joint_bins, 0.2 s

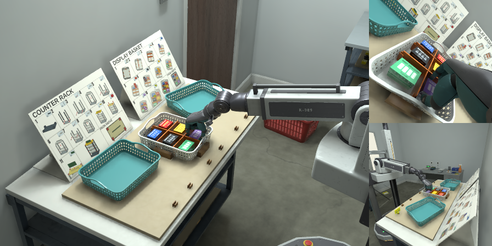R joints -20 78 36 -10 -40 13, 636 203 59, 3 -2 -100, 98 19 3, 21, tips 15 19 122, 15 76 123, 7 32 74, -8 29 67, -17 31 59. Torso joints 704. Base. Camera -297 1367 1139, 54 -63 -56, -76 -65 1

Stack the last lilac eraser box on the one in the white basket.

128 132 126 129 124 127 58 128 128 128 128 128 128 128 128 128 128 128 128 128 128 128 128 128 128 128
